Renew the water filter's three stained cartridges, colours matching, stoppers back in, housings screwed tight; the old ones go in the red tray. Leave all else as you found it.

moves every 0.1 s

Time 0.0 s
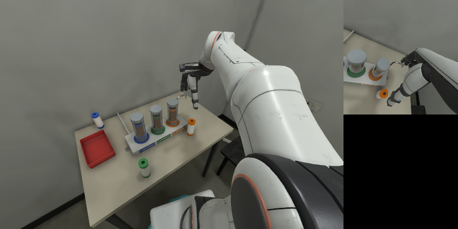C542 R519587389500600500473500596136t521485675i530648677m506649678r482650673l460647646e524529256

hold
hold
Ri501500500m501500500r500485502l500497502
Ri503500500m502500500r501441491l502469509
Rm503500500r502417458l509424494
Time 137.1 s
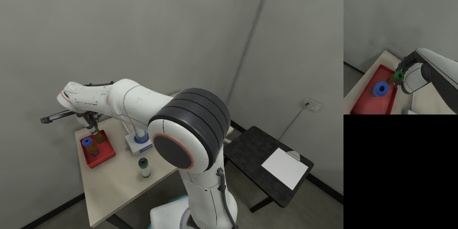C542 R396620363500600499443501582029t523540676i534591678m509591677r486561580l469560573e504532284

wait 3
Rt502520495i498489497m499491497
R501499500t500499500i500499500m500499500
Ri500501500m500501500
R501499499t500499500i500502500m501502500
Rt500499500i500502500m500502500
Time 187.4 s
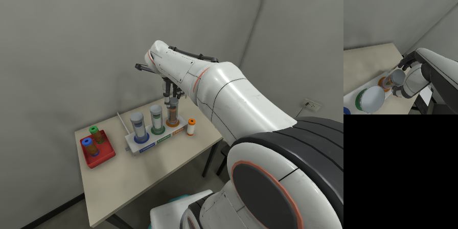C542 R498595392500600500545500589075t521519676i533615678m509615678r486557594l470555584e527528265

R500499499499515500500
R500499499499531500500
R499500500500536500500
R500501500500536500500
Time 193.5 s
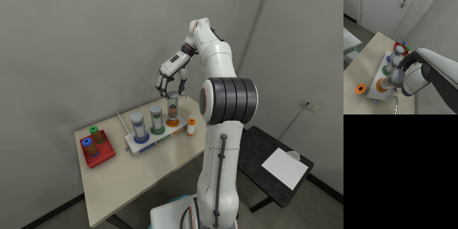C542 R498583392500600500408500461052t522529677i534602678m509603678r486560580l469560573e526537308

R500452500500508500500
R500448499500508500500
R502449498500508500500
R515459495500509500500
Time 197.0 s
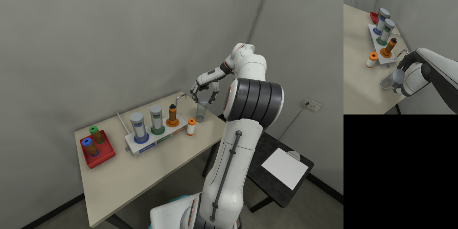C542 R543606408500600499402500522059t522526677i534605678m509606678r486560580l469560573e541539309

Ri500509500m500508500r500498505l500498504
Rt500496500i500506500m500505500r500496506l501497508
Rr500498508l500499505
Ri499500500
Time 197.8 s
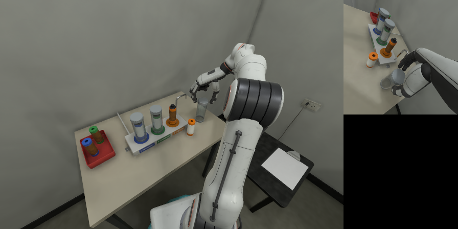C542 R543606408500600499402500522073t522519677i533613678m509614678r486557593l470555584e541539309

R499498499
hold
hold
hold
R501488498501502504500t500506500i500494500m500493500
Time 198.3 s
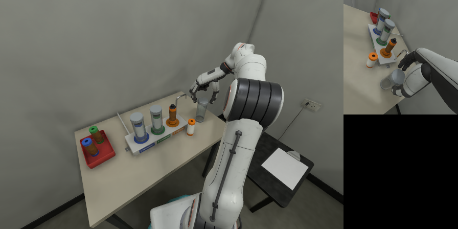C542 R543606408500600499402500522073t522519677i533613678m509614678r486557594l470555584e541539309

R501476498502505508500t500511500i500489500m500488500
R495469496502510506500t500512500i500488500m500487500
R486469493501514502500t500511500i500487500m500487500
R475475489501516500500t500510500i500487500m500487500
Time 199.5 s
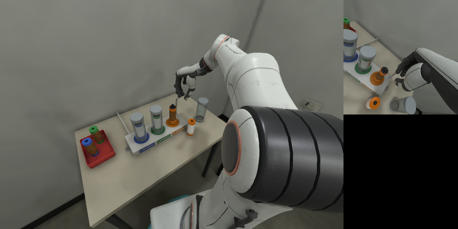C542 R510591395495600505435493575010t522551676i533583677m509582677r486557593l470555584e525528269

R470505488501513500500i500501501m500502501r500500501l500500501
R476506491501511500500m500503501
R482506493501508500500i500501500
R489506495500505501500
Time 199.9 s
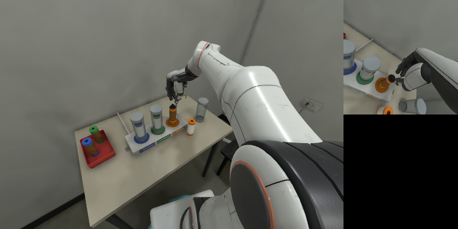C542 R501593392496600506447493585013t521549676i533584678m509584678r486557594l469555585e526528259

R494506497500504501500
R498506499
R500505499500501500500
R501505499
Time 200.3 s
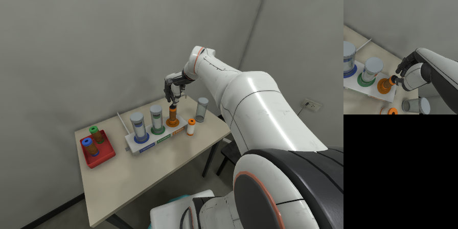C542 R498596391496600506452493587014t521549677i534584678m509584678r486557594l469555585e526528258

hold
R500501500
R500500500
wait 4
R501500500
hold
hold
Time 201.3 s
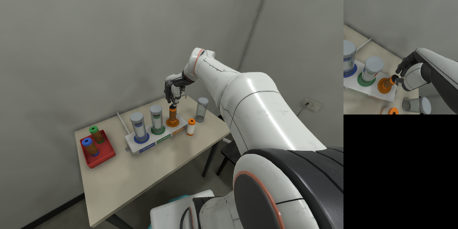C542 R498597391496600506452493587014t521549677i534584678m509584678r486557594l469555585e526528258

hold
R501505500
R502510500
R501510500
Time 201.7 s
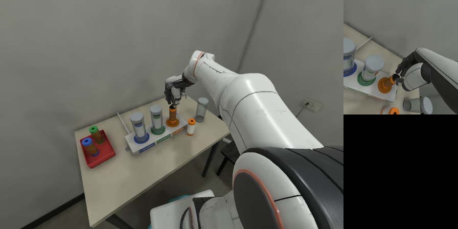C542 R498599391496600506452493587014t521549677i534584678m509584678r486557594l469555585e526528258

R501508500
R501505500
R500504500
R500502499
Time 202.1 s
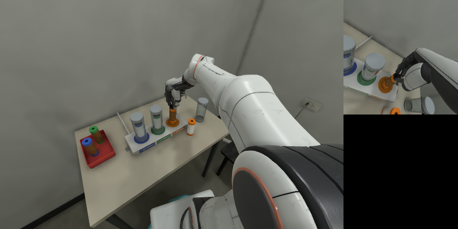C542 R499602391496600506452492587014t521549677i534584678m509584677r486557594l469555585e526528259

hold
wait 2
R500500499t500505500i500496500m500496500
R500498499
Rt500505500i500495500m500496500
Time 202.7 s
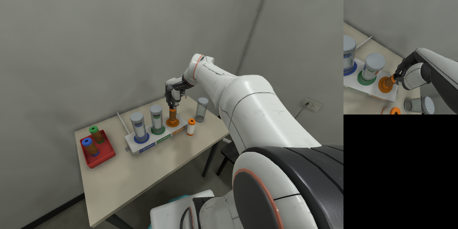C542 R499602391496600506452493587009t521551677i534582678m509581678r486557594l469555585e526528258

Rt501504498i499498499m500499499
Rt502513495i498494497m500495497r500500497l501501497
Rt503522492i498490496m499491495r500500496l501501496
Rt503524491i498488496m499490495r500500496
Rr500500496l501501496
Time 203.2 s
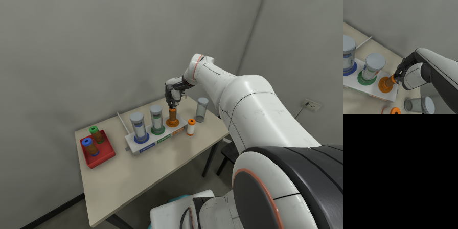C542 R498602391496600506452493587005t522554676i534581678m508580677r486557590l470556581e526528258

Rt502522492r500500496
Rr500500496l501501497
Rr499501496l500501497
hold
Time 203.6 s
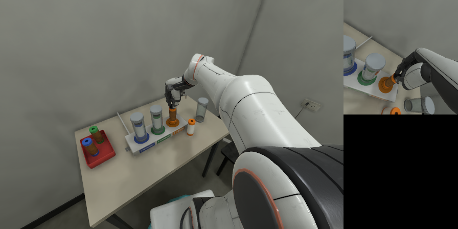C542 R498602391496600506452493587005t522554676i534581678m508579676r486558585l470558577e526528258

Rr500501496l500501497
R501497500
R501495500r500501497l500501497
R500491500
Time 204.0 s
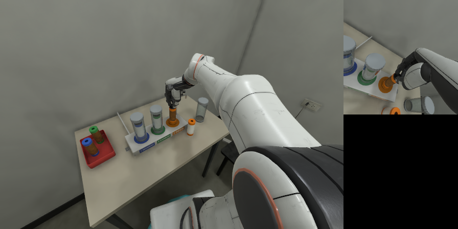C542 R499601391496600506452493587004t521555676i534581678m508579676r486558581l470559574e526528258

R500488500i497487495r499502498
R500487500
R501489499
R501493499
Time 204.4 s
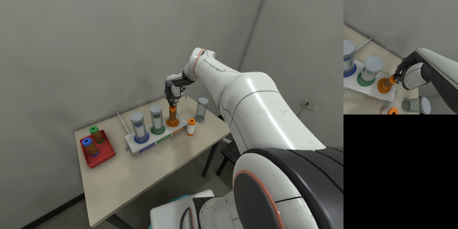C542 R498597391496600506452492587004t521555676i534581678m508579676r486560579l469560572e526528258

R501495500
R500498500
hold
hold
hold
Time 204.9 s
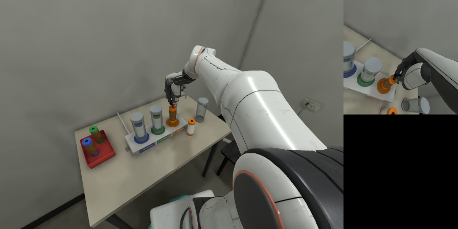C542 R498595391496600506452493587004t521555676i534581678m508579676r486560579l469560572e526528258

R505487497
R512477493500501500500
R526484486
R538502479500502500500
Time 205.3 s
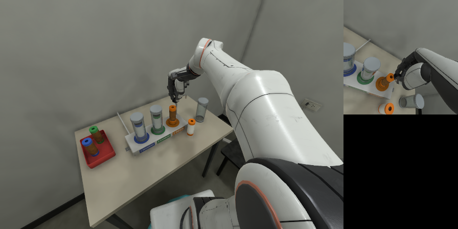C542 R504590388496600507453492588004t521555676i534581678m508579676r486560579l469560572e525529254

R543515477
R540521478499502500500
R532523483499502499500
R524521487
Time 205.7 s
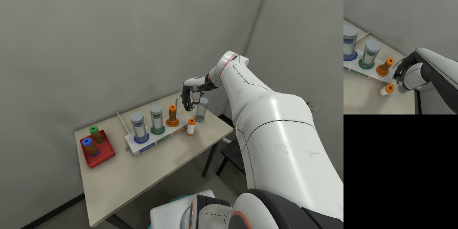C542 R521597379496600507455491589004t521555676i534581678m508579676r486560579l469560572e520531247

R515518492499501499500
R508514495
R504510498
R502507499t502521493i497486495m500492497r500501500
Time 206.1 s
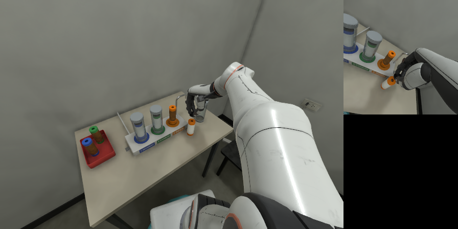C542 R525604377496600507456492590004t521555676i534581678m508579676r486560579l469560572e519531247

R501505500
R500504500
hold
R500501500
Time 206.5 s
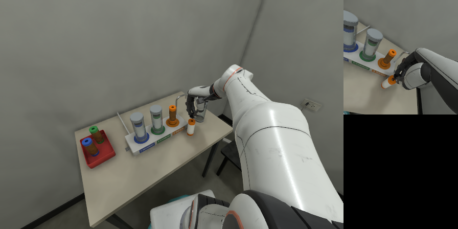C542 R525606377497600507456493590004t520555676i534580678m508580677r486561580l469560572e519531247

hold
hold
hold
R500507499
R500513499
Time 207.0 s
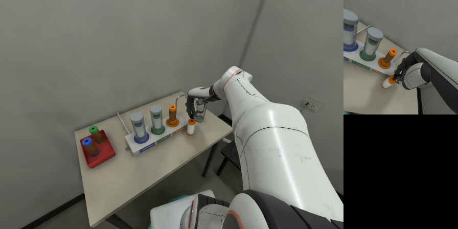C542 R525608377497600506456493590004t520555676i534580678m508580677r486561580l469560572e519531247

R499513500t505521492
R500508500
R500507500
R500506500
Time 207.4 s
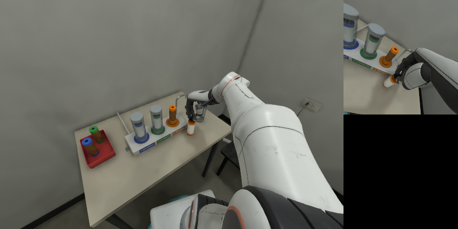C542 R525612377497600506456493590004t520555676i534580678m508580677r486561580l469560572e519531248

R500505500
R501506500
R501507500
R500508500
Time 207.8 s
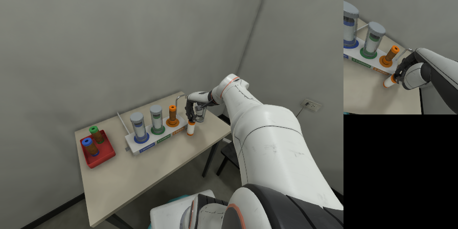C542 R525613377497600507456492590004t520555676i534580678m508580677r486561580l469560572e519530248

hold
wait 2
R500502500t502510496i498493497m500496498
R500499500t500499500i500499500m500499500
Ri500501500m500501500
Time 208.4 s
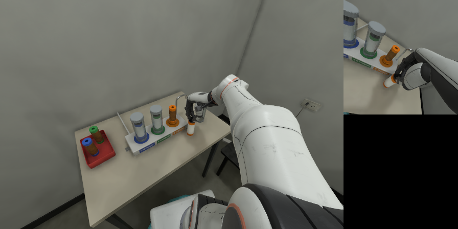C542 R525614377497600507456492590005t520554676i534581678m508580677r486561580l469560572e519530248

Rt500499500i500502500m500502500
R500498499t500499500i500502500m500503500
hold
Ri500501500
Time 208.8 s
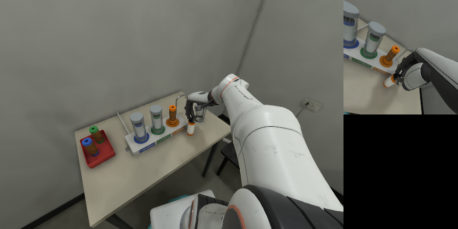C542 R525613377497600507456493590010t520552676i535583678m508583677r486561580l469560572e519531248

hold
hold
R500495501496500498500t500494500i500505500m500505500r500499502l500499502
R500489502493500497500t501488500i499510500m500512500r500499505l501498505
